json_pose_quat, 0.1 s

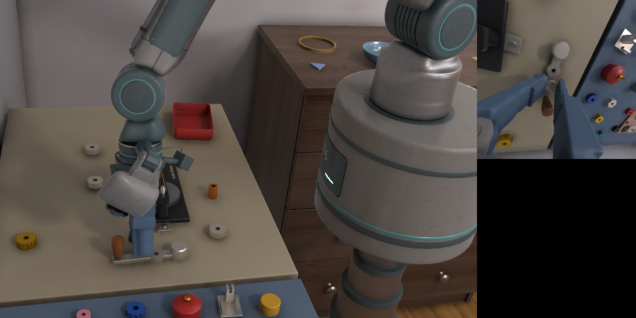R 531 260 31, -4 22 -97, -16 96 22, 18. Base. Camera 523 991 652, -15 -84 -52, -99 11 10
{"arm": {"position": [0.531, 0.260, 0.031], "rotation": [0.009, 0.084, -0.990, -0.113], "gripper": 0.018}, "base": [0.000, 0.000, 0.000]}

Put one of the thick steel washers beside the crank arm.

{"arm": {"position": [0.530, 0.262, 0.020], "rotation": [0.009, 0.083, -0.990, -0.114], "gripper": 0.013}}
